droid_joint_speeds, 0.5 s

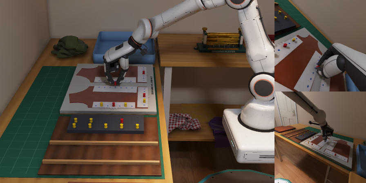R joints 26 17 105 25 25 -61, 662 -238 57, 4 -12 -99, 100 0 4, 0, tips 21 52 177, 24 81 178, 10 64 88, -15 61 79, -31 60 72. Torso joints 347. Base. Camera 562 1293 785, 0 -89 -46, -100 0 1

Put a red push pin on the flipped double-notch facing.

[0.00, 0.02, -0.01, 0.00, -0.01, 0.01, 1.00, 0.000, 0.000, 0.000, 0.000, 0.000, 0.000, 0.000, 0.000, 0.000, 0.000, 0.000, 0.000, 0.000, 0.000, 0.000, 0.000, 0.000, 0.000, 0.000]
